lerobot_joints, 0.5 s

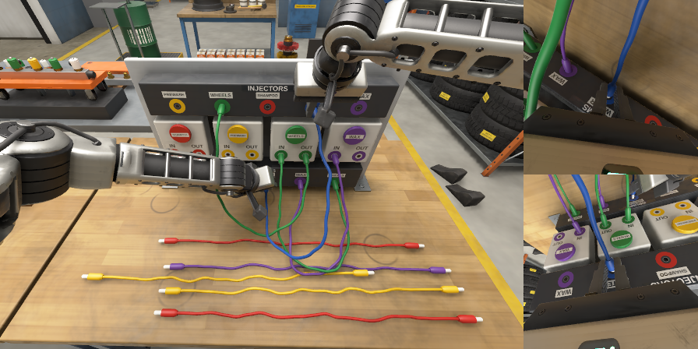R joints 98 32 -93 98 -112 78 -111, 553 -112 298, 52 0 -85, 1 100 0, 13. L joints 77 16 -113 79 -137 33 -79, 552 -9 58, 52 -35 -78, 1 91 -41, 13. Torso joints 481. Base. Head 0 46. Camera 118 0 555, 70 0 -72, 0 -100 0
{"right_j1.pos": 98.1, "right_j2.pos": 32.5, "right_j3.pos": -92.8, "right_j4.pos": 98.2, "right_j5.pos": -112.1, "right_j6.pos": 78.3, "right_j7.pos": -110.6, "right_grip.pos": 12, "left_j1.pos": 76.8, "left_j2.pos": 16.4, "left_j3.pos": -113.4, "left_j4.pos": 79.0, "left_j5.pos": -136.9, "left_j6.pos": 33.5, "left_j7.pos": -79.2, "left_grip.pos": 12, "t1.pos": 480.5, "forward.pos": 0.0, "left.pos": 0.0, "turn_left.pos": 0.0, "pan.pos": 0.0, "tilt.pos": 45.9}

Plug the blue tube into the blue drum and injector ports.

{"right_j1.pos": 97.9, "right_j2.pos": 32.0, "right_j3.pos": -92.8, "right_j4.pos": 96.6, "right_j5.pos": -112.5, "right_j6.pos": 77.6, "right_j7.pos": -111.5, "right_grip.pos": 0, "left_j1.pos": 77.0, "left_j2.pos": 15.3, "left_j3.pos": -113.8, "left_j4.pos": 76.1, "left_j5.pos": -134.8, "left_j6.pos": 32.1, "left_j7.pos": -81.1, "left_grip.pos": 0, "t1.pos": 480.4, "forward.pos": 0.0, "left.pos": 0.0, "turn_left.pos": 0.0, "pan.pos": 0.0, "tilt.pos": 45.9}
